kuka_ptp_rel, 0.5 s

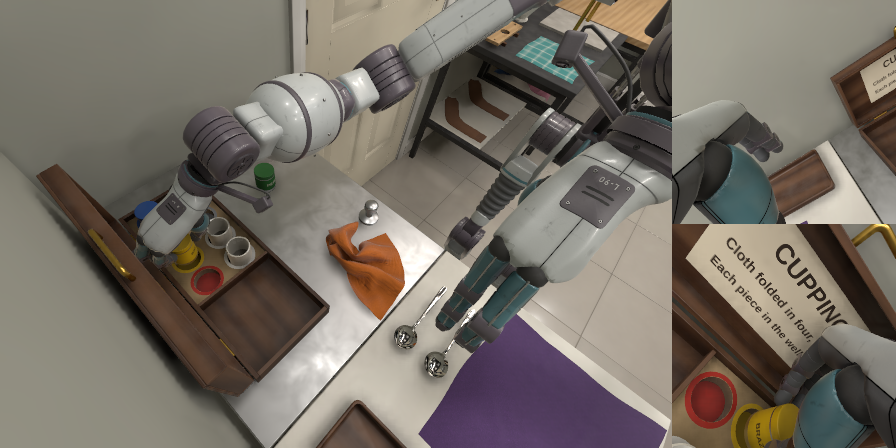R joints 51 29 -17 71 16 -70 0, 864 -466 90, -1 -31 -95, 100 -1 -1, 39, tips 21 25 153, 30 82 155, 6 86 155. L joints 87 27 -69 109 47 -98 70, 682 -28 341, 0 0 -100, -100 0 0, 119, tips 22 14 152, 30 -130 154, 6 -130 154. Torso joints 553. Base. Camera 931 -65 674, -45 -32 -83, -68 73 8

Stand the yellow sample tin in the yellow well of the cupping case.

R: PTP_REL {A1 0.01, A2 -0.55, A3 -0.30, A4 -0.64, A5 -0.52, A6 0.60, A7 0.33}
R: GRIP(23.8)
